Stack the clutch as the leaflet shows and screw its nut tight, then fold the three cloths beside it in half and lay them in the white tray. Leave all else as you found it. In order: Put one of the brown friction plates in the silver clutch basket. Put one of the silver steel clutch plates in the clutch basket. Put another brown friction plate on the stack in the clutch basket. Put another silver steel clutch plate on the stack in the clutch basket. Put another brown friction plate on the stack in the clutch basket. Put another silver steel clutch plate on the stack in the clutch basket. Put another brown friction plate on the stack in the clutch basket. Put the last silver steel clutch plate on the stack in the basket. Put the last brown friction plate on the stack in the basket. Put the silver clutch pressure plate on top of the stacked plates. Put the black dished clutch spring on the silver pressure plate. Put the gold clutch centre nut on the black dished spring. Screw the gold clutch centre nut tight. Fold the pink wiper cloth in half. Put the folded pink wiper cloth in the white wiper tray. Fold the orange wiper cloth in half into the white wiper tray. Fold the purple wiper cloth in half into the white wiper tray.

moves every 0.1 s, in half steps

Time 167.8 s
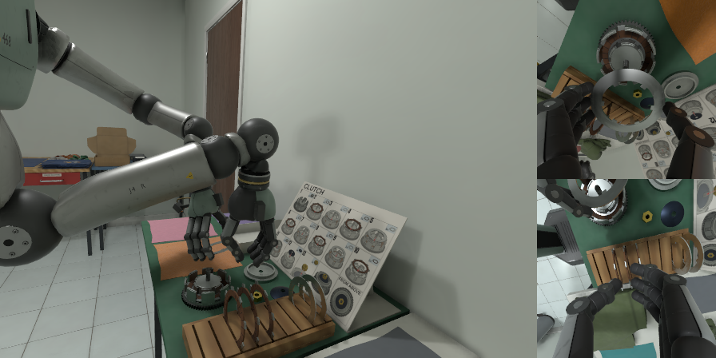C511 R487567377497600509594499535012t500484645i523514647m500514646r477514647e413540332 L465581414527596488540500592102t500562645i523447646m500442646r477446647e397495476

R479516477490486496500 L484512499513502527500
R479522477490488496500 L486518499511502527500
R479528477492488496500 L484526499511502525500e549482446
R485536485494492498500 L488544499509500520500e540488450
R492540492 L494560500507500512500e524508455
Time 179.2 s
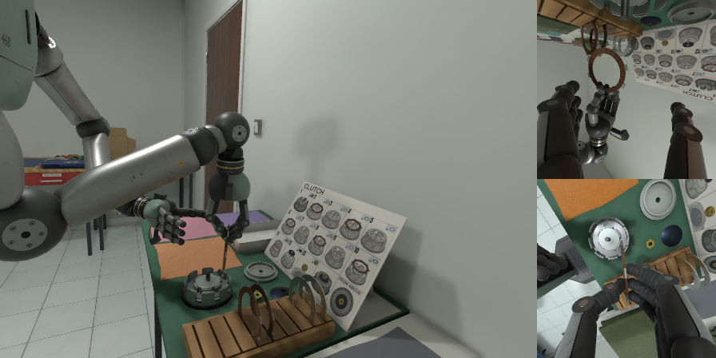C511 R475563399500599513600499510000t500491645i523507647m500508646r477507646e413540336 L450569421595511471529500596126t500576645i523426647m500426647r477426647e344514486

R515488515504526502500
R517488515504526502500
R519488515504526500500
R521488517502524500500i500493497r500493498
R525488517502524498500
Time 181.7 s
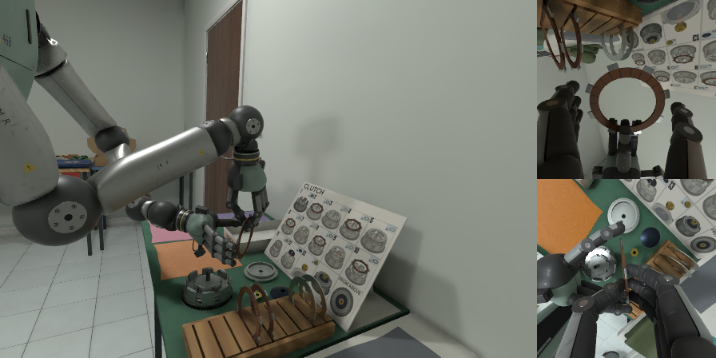C511 R485559407505599516596500470000t500491645i523507647m500507646r477507647e421536340 L482572411596511473529482594126t500576645i523426647m500426647r477426647e368522472

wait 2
Lt500496500i500503500m500504500r500504500
L500498496t500493500i500507500m500507500r500507500
Rt500510496m500496499r500492496 Lt500490500i500510500m500510500r500510500
Lt500490500i500511500m500510500r500510500
Lt500491500i500511500m500510500r500511500
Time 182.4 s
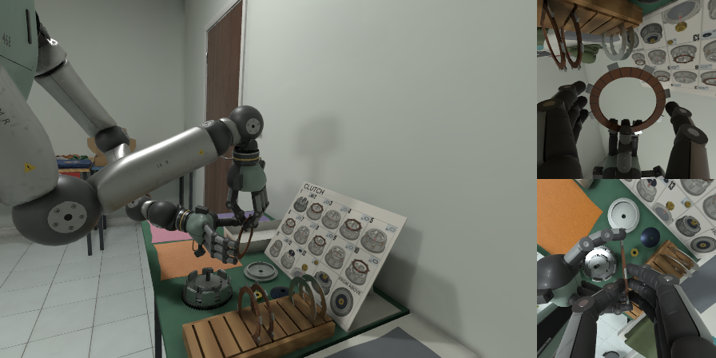C511 R485559407505599516596500470000t500491645i523507647m500507646r477507647e422536340 L482572410596511473529482594112t500566646i523437647m500436647r477436647e368522472

Lt500493500i500510500m500511500r500511500
Lt500501500i500499500m500499500r500499500
Rr500494497 Lt500499501i500499500m500497500r500499500
Lt500497502i500499501
Lt500494501i500505500m500503500r500505500
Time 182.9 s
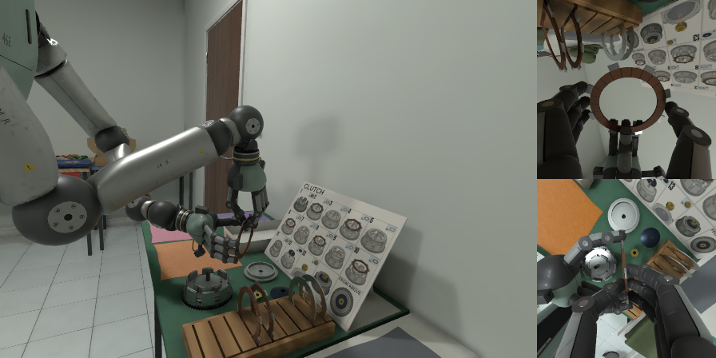C511 R485559407505599516596500470000t500491645i523507647m500507647r477506646e421536340 L482572410596511473529482594108t500566646i523438647m500440647r477438647e368522472

hold
Li500506500m500504500
hold
Lt500495501r500504501
Lm500501500
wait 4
Rt500505498i500496499m500498500r500497499
Rt500499500i500499500m500499500r500499500
Ri500501500m500501500r500501500
Rt500499500
Ri500501500m500502500r500501500
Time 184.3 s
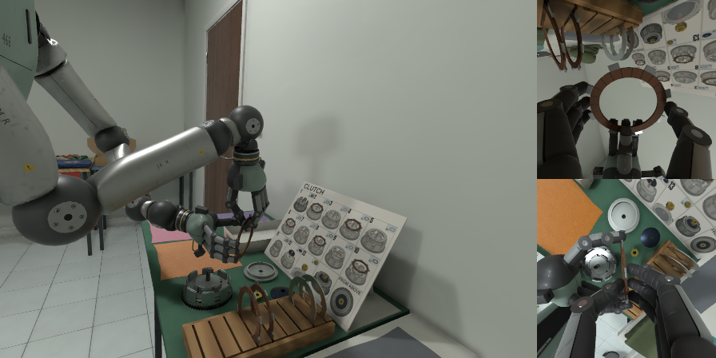C511 R485559407505599516596500470002t500489645i523509647m500509647r477508647e421536340 L482572410596511473529482594105t500565645i523440646m500442647r477440647e368522472

Rt500499500i500501500r500502500
Rt500495500i500505500m500505500r500505500
Rt500491500i500508500m500508500r500509500
Rt500493500
hold
hold
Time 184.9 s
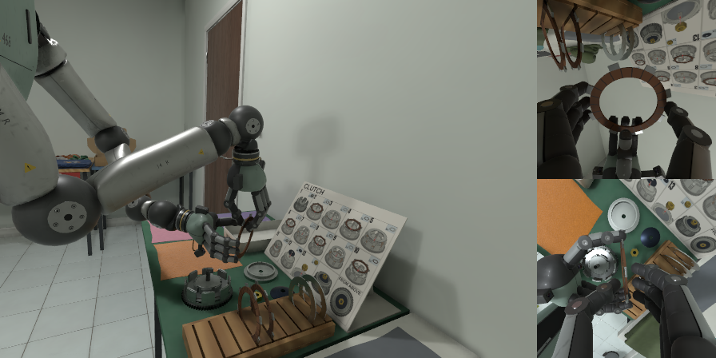C511 R485559407505599516596500470017t500482645i523517647m500517647r477516647e422536340 L482572410596511473529482594105t500565645i523440646m500442647r477440647e368522472

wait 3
R498496498
R498494498
R498488498
R498482496
R498476494
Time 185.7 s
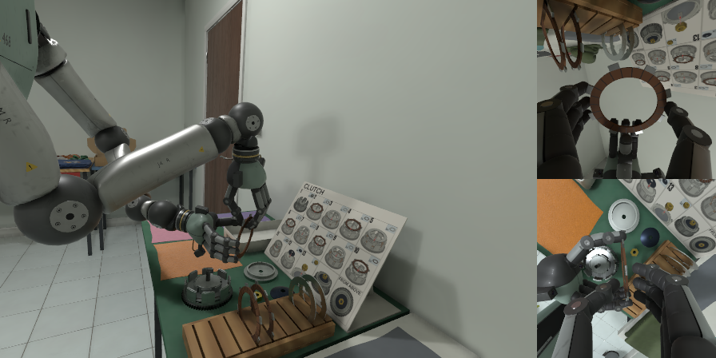C511 R484557407505599516596500470018t500481645i523517647m500517647r477517647e422536340 L482572410596511473529482594105t500565645i523440646m500442647r477440647e368522472

R498472494
R498478494
R498490496
hold
hold
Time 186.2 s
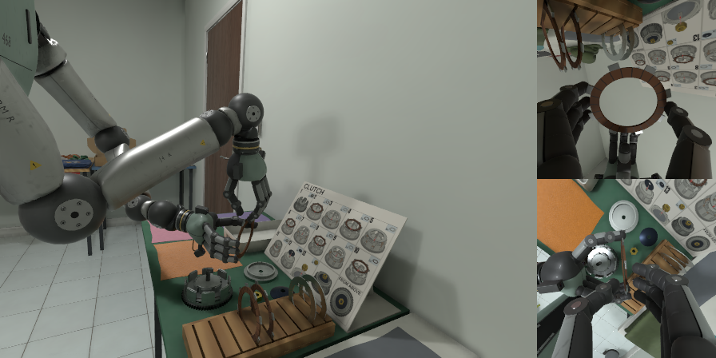C511 R484553406505599516596500470018t500481645i523517647m500517647r477517647e424535340 L482572410596511473529482594105t500565645i523440646m500442647r477440647e368522472

R500498494502496500500t500503500i500497500m500498500r500498500 L496498500500502508500
R503498488502492500500t500504498i500497499m500498499 L492498500499502516500
R507500484502488500500t500507498i500496499m500496499r500497499 L488496503499500524500
R509502480502486500500t500502500i500499500m500499500r500499500 L486498505499500528500
R511502479502484500500t500500501r500499500 L484500505501500530500e506464536
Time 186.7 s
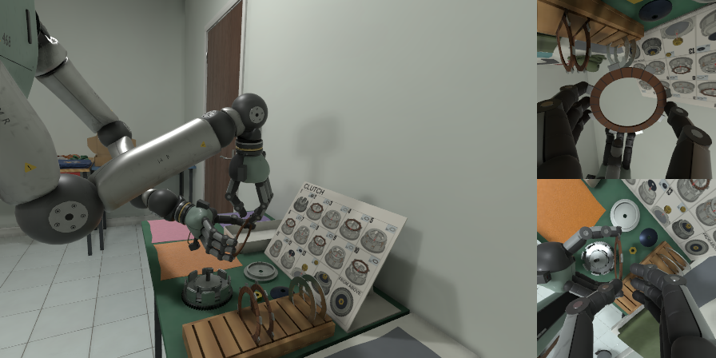C511 R486553403504598518598500479011t500486644i523514647m500514646r477515646e422536341 L480573411592526472532488594105t500565645i523440646m500442647r477440647e367517478

R513502479502484500500t500498501 L484500503501500530500e510462532
R515504479502484500500 L486500503501502530500
R515506481502484500500 L486502503501502530500
R515506481502484500500 L484504503504502532500
R515504481502484500500 L484504503506502532500
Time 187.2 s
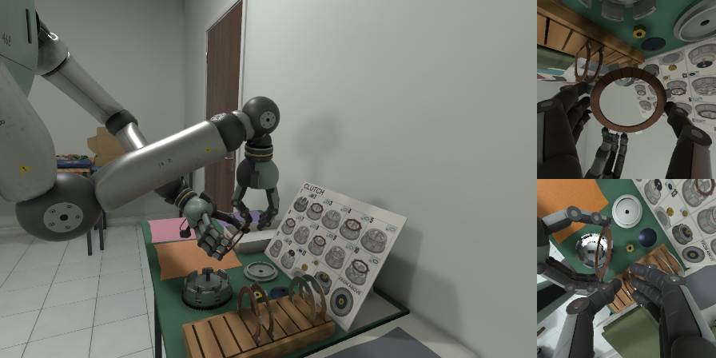C511 R490555398500598520600501494013t500484645i523515647m500515647r477514647e421535343 L476574412581552472535496594105t500565645i523440646m500442647r477440647e370508485

R515506481500484500500 L484504503505502530500
R517508483500484498500 L484506501507502530500
R517508483500484498500 L484506501509504530500
R517510483502486500500 L484506499509504530500
R517512483500486500500 L484508501509504530500
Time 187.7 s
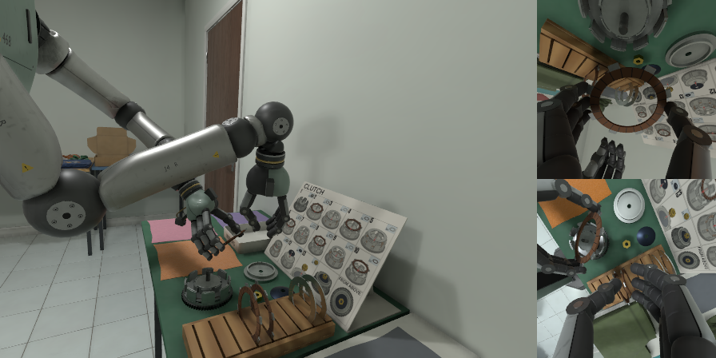C511 R496557394498598521600500509013t500484645i523515647m500515647r477514647e422534344 L471577413563574475537500593105t500565645i523440646m500442647r477440647e377501487

R519512485500484500500 L482508501511506527500
R521514485498484498500 L482508501513506527500
R523516489498484498500 L482506499515506527500
R525520489496486498500 L484506497515506527500
R526524493494486496500 L484508497515508527500
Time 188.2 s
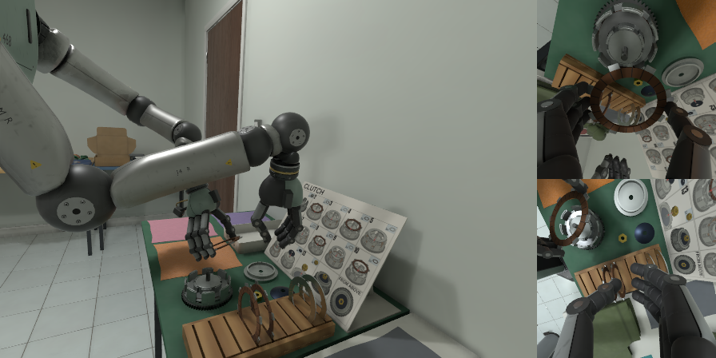C511 R502562391495598518597500524013t500484645i523515647m500515647r477514647e426532345 L467579414541589482542499591105t500565645i523440646m500442647r477440647e389497482

R528526493492486496500 L484508499517508525500
R528526495492486496500 L484508499517508525500
R528526497492486496500 L484510497515508525500
R530528499492488496500 L484512497515508525500
R528530501492488496500 L484518499517508525500e551486445
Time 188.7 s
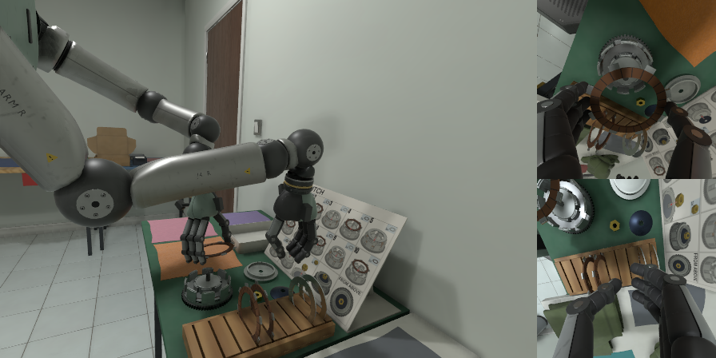C511 R511570390496599509593500536013t500484645i523515647m500515647r477514647e433529344 L462583413517598493550498587105t500565645i523440646m500442647r477440647e403494471

R528530501492490494500 L486526499517506523500e553480441
R530530499492490494500 L488546499513506517500e539490446
R526528499492490496500 L492562498507504512500e520510455
R518520503492492496500 L494558498
R512512501494494496500 L496538500
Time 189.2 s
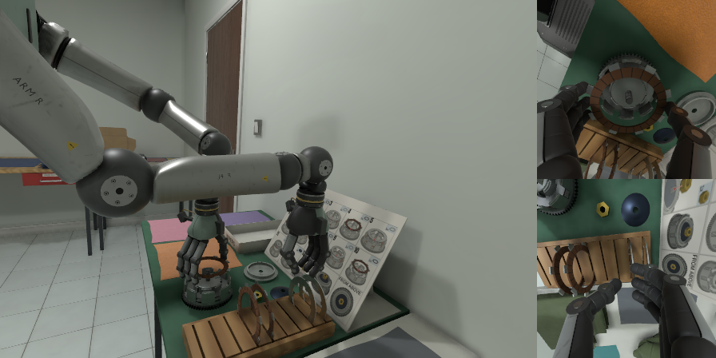C511 R519579390499600501589501545013t500484645i523515647m500515647r477514647e440525344 L460596413502600502554497584105t500565645i523440646m500442647r477440647e411494458

R504504502 L498518502
R498500500
hold
hold
hold
hold
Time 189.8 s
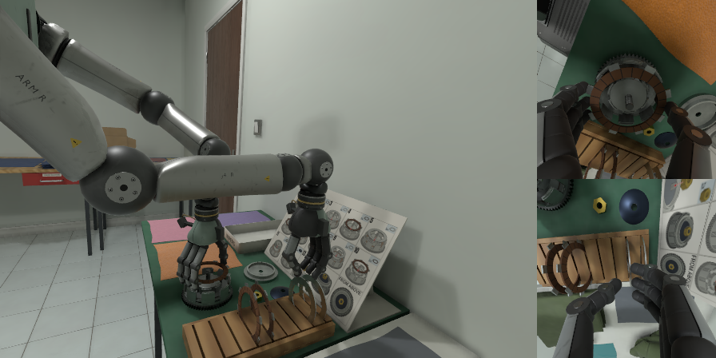C511 R520580390500600500589500546013t500484645i523515647m500515647r477514647e441525344 L460599413502600502554497584105t500565645i523440646m500442647r477440647e410495458

hold
R496498502
hold
R496498502 L496498500
hold
hold
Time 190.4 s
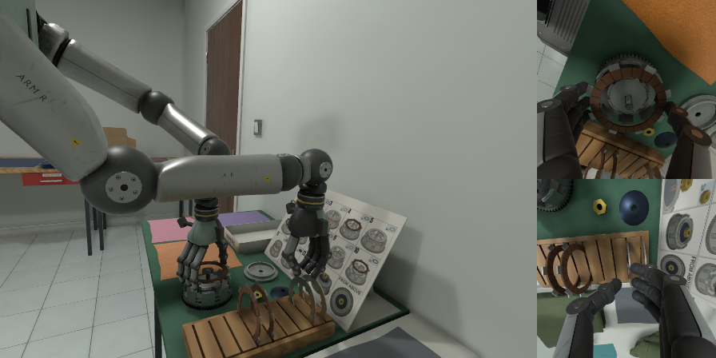C511 R520580391500600500589500546013t500484645i523515647m500515647r477514647e441525344 L460598413502600502554497584105t500565645i523440646m500442647r477440647e410495458

L498500500502500500500
L498502500
L498502500
L498504500500500498500
L498506500
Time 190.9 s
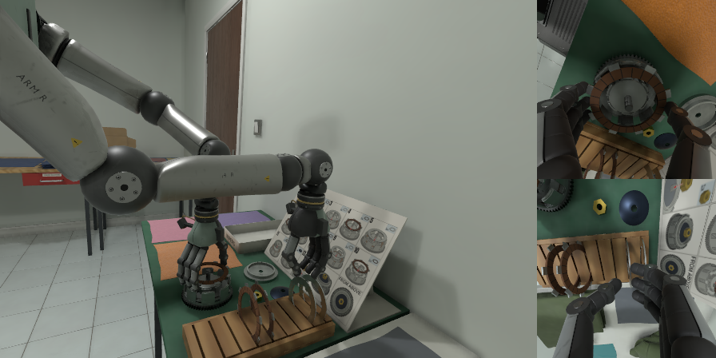C511 R520580391500600500589500546013t500484645i523515647m500515647r477514647e441525344 L460599414503600503554496584105t500565645i523440646m500442647r477440647e410495457

L498504500
L498502500502502498500
hold
L498500498
hold
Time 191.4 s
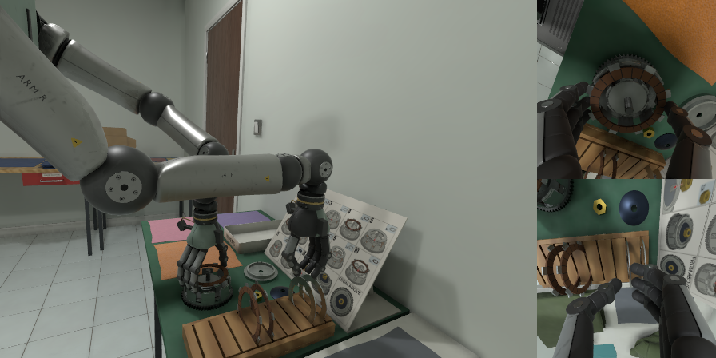C511 R520580391500600500589500546013t500484645i523515647m500515647r477514647e441525344 L460601414504600503555495584105t500565645i523440646m500442647r477440647e410496457

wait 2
Lt500497500i500503500r500502500
Lt500499500i500500501m500500501r500500501
Lt500501500i500499500m500499500r500499500
Li500499500r500499500
Lt500501501i500499500m500498500r500499500
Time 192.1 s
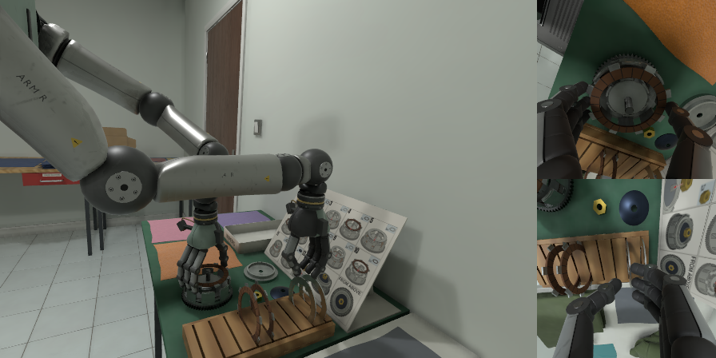C511 R520580391500600500589500546013t500484645i523515647m500515647r477514647e441525344 L460601414504600503555495584107t500567645i523439646m500442647r477439647e410496457

Lt500501500i500498500r500498500
Lt500505500i500495500m500493500r500495500
Lt500503500i500494500m500490500r500495500
Lt500501500i500496500m500492499
Lm500497500
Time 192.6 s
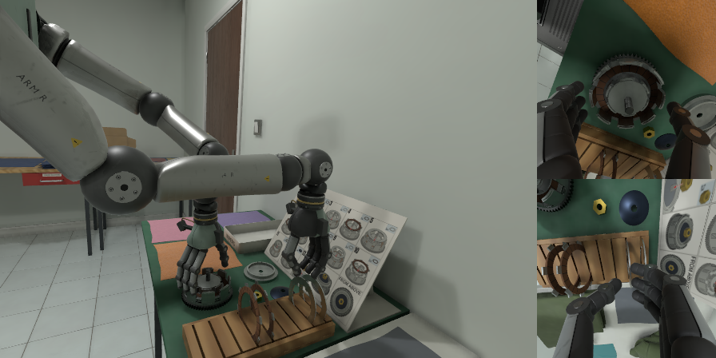C511 R520580391500600500589500546013t500484645i523515647m500515647r477514647e441525344 L460601414504600503555495584118t500569645i523433646m500433647r477433647e410496457

Lm500501500
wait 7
L498476500t500504500i500497501m500496500r500496500
R498500500 L496450500t500507500i500493500m500493500r500494500
R500502500502500498500 L496428502498498496500r500494500
R500504500 L492422504494496492500i500497500
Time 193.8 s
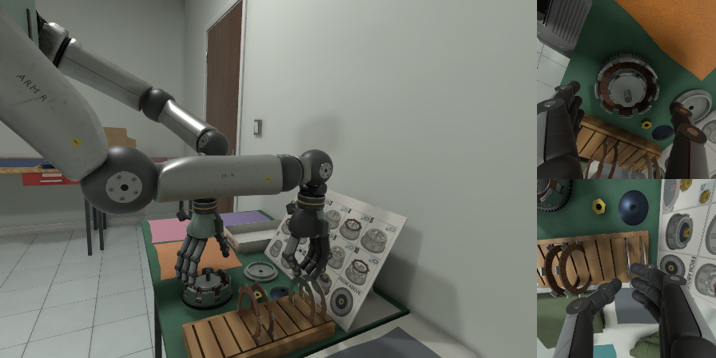C511 R520580391500600500589500546013t500484645i523515647m500515647r477514647e441525344 L460591414505600503554495584126t500575645i523427646m500426647r477427646e410492461

R498504500502500498500 L490436508487492483500
R496504502502500496500 L485458511483490475500
R496504502 L483472511481490473500
R498504500 L483476511481490471500
R500504498502500498500 L484482509481490471500
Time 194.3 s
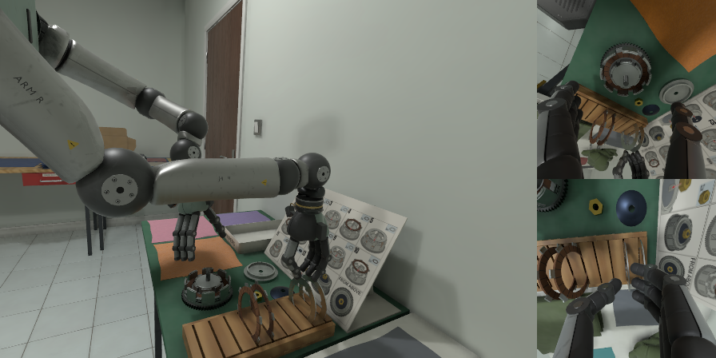C511 R520582391502600501589497546013t500484645i523515647m500515647r477514647e440525344 L457579416527596490546497589126t500576645i523426646m500426647r477426647e395491481

R500504498 L486484509481492471500
R498506498502500498500 L486486507480492469500
R498504500 L486486507482494469500
R498504500500500498500 L484488507482494469500
R498504498500500496500 L486488507482494467500e415512528
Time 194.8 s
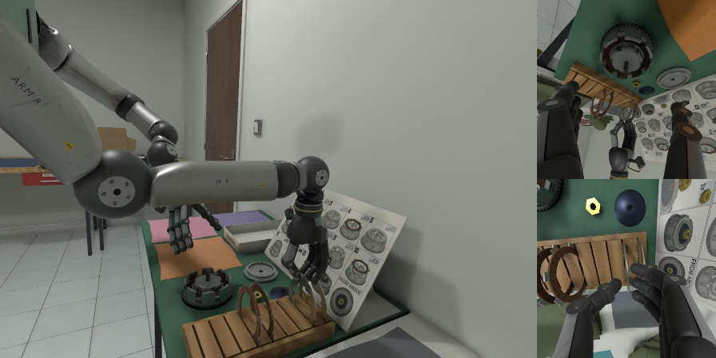C511 R520584391504600503589495546013t500484645i523515647m500515647r477514647e440526343 L454575418554581478538500592126t500576645i523426646m500426647r477426647e370495494

R498506498 L488488505484496465500
R498506498502500498500 L490486504486498465500
R498506498 L490486504486498465500
R498506496 L490488502484496465500
R498504496 L492490502486496465500
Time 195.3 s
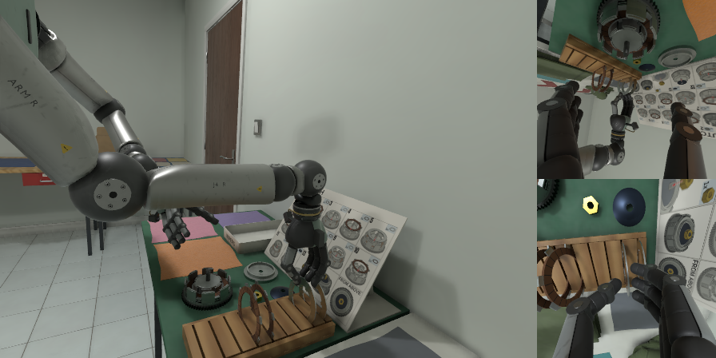C511 R520586391506600503588493546013t500484645i523515647m500515647r477514647e439527343 L452572420577557470535501593126t500576645i523426646m500426647r477426647e351500496

R498506496 L492492502488496465500
R498506498 L494492502486494465500
R498504498 L494492502486494465500
R498504498 L494494500488494465500
R496504496 L494496498490494466500
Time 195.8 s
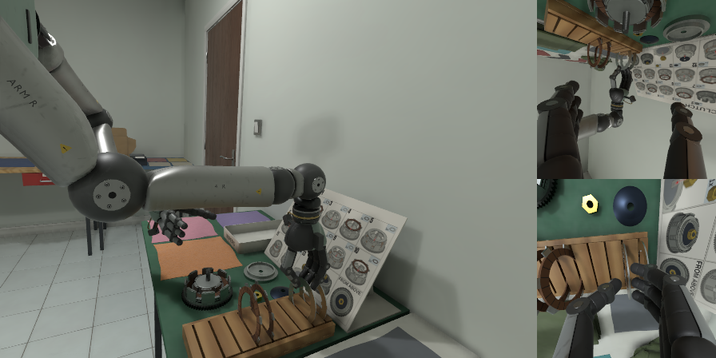C511 R520587391506600503588493546013t500484645i523515647m500515647r477514647e438527343 L450569421592525469531501595126t500576645i523426646m500426647r477426647e344509490

R496502496 L496498498493496474500
R498502498 L496498498495498482500
R500500498 L498500498498498490500
hold
hold
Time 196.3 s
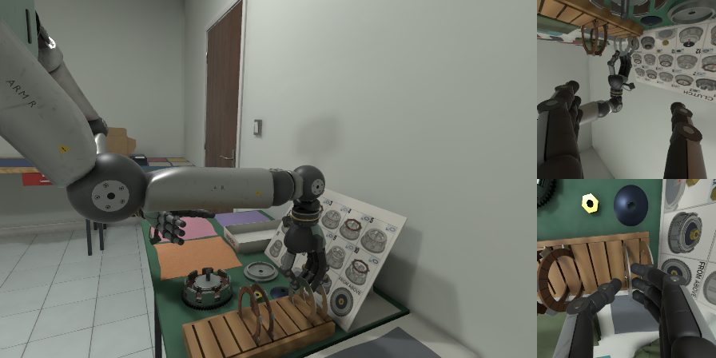C511 R520588391506600503588493546013t500484645i523515647m500515647r477514647e438527343 L450569421595510471529500596126t500576645i523426646m500426647r477426647e343515486

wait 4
R500498496 L500498496
hold
hold
hold
Rt500504500i500495500m500496500r500496500
Rt500505500i500494500m500495500r500495500 L498500498
